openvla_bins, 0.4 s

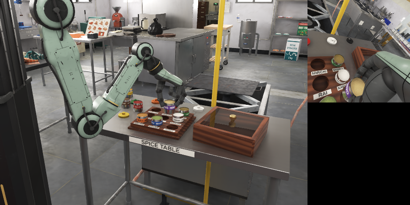R 68 0 1166, -1 93 36, 96 -9 25, 42, tips 19 25 149, 31 86 150, 8 86 150, -14 51 67. Base. Camera 558, 0 -93 -36

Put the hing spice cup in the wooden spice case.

135 150 127 130 131 129 60 128 128 128 128 128 128 128 128 128 128 128 128 128 128 128
